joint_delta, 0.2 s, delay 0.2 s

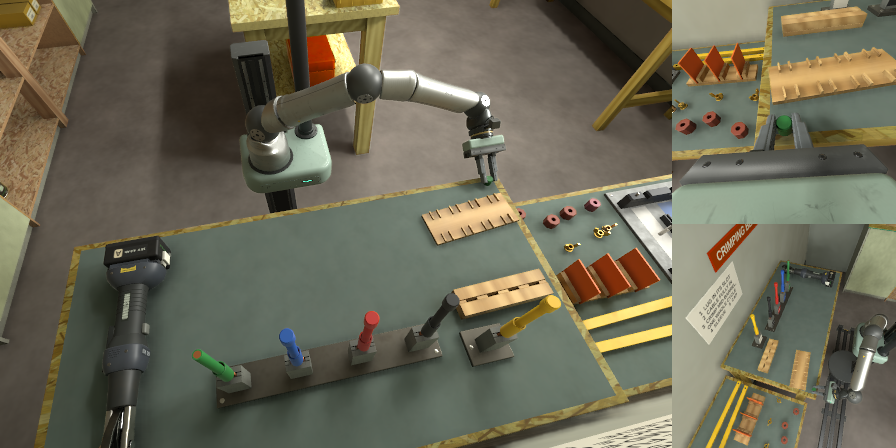R joints -63 52 25 63 -82 76 107, 399 639 1116, 85 0 -53, 0 -100 0, 22. Torso joints 578. Base. Camera 958 38 1938, -51 12 -85, 21 98 1

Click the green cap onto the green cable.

R520451504528516498476494
